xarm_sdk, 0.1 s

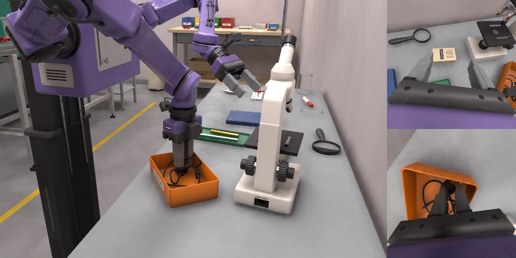R 401 -160 835, 0 -1 -100, 44 90 0, 19. L 527 70 984, 75 -33 -58, -41 -91 0, 75. Base. Camera 658 -884 1226, -28 89 -36, 95 30 0
right.set_servo_cartesian([401.1, -159.9, 834.8, -179.7, 0.3, 153.7])
right.set_gripper_position(172)
left.set_servo_cartesian([526.8, 70.4, 984.1, -179.9, -54.8, -24.2])
left.set_gripper_position(678)
base.move(0.0, 0.0, 0.0)

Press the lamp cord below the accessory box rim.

right.set_servo_cartesian([401.8, -161.2, 865.1, -179.4, 0.6, 154.2])
right.set_gripper_position(263)
left.set_servo_cartesian([526.6, 70.8, 984.1, -179.9, -54.8, -24.1])
